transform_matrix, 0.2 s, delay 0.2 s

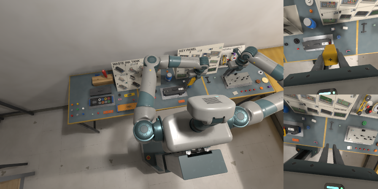R 443 -492 263, 0 0 -100, 0 -100 0, 17. L 450 -215 216, 1 0 -100, 3 -100 0, 42. Base. Camera -27 260 1265, 38 -5 -92, -16 -99 -1
right matrix: 1.000 0.003 -0.001 0.443 0.003 -1.000 0.003 -0.492 -0.001 -0.003 -1.000 0.263; gripper: 0.017
left matrix: 1.000 0.029 0.009 0.450 0.029 -1.000 -0.002 -0.215 0.009 0.003 -1.000 0.216; gripper: 0.042
base: 0.000 0.000 0.000

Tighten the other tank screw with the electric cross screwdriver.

right matrix: 1.000 0.003 -0.001 0.444 0.003 -1.000 0.004 -0.492 -0.001 -0.004 -1.000 0.263
left matrix: 1.000 0.004 0.010 0.451 0.004 -1.000 -0.002 -0.214 0.010 0.002 -1.000 0.225; gripper: 0.032
